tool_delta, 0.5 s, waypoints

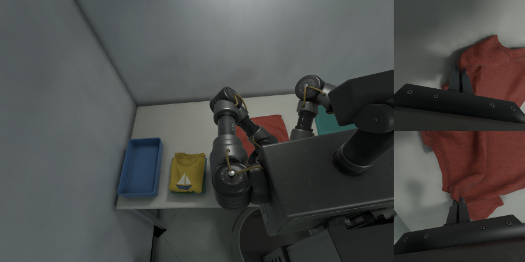R 327 1040 418, 0 99 17, 1 -17 99, 2. L 138 1040 423, 0 99 17, 2 -17 99, 4. Base. Camera 1074, -12 83 55, 99 14 0

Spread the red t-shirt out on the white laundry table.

R491493506500500500498 L533492506500500500502
